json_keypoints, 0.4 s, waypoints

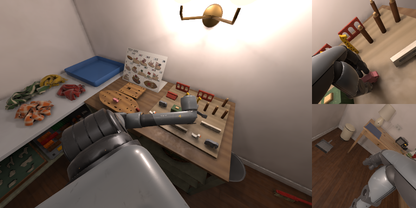R 421 -437 341, 0 0 -100, 36 -93 0, 96, tips 17 -13 122, 29 106 123, 6 107 125, -18 107 121. L 551 262 53, 0 -1 -100, -95 -30 0, 20, tips 17 -28 123, 25 -64 125, 6 -65 124, -13 -40 67. Base. Head 52 46. Camera 100 63 613, 43 55 -72, 78 -62 0
{"right": {"points": [421.0, -437.5, 460.7, 399.8, -383.2, 340.8, 442.0, -491.3, 340.5], "thumb": [16.9, -12.6, 122.0], "index": [29.1, 106.0, 123.5], "middle": [5.6, 106.9, 124.6], "ring": [-18.0, 106.8, 121.1]}, "left": {"points": [551.0, 262.6, 173.1, 531.7, 255.8, 53.2, 570.0, 267.9, 53.1], "thumb": [17.1, -28.0, 123.4], "index": [25.0, -64.1, 125.0], "middle": [5.6, -65.2, 124.4], "ring": [-13.1, -40.3, 66.7]}, "base": [0.0, 0.0, 0.000], "head": [0.899, 0.799]}

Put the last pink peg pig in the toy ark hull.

{"right": {"points": [421.3, -437.6, 460.9, 400.1, -383.2, 341.0, 442.3, -491.3, 340.7], "thumb": [16.8, -12.6, 122.0]}, "left": {"points": [550.8, 263.0, 168.6, 537.8, 258.2, 48.6, 563.7, 266.4, 48.5], "thumb": [17.1, -33.6, 123.4], "index": [23.7, -54.8, 124.5], "middle": [5.6, -57.4, 124.5], "ring": [-13.2, -39.8, 66.2]}}
